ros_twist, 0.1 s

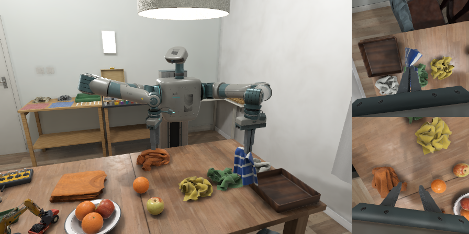R 430 -261 188, 0 0 -100, 87 -50 0, 60. L 734 115 245, 1 1 -100, 0 -100 -1, 4. Base. Camera 1499 -474 712, -91 28 -32, 29 96 0

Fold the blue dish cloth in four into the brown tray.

right_twist: {linear: {x: -0.003, y: 0.000, z: 0.002}, angular: {x: 0.00, y: 0.00, z: 0.00}}
right_gripper: {position: 0.060}
left_twist: {linear: {x: -0.003, y: 0.000, z: 0.003}, angular: {x: 0.00, y: 0.00, z: 0.00}}
left_gripper: {position: 0.006}
cmd_vel: {linear: {x: 0.000, y: 0.000}, angular: {z: 0.00}}
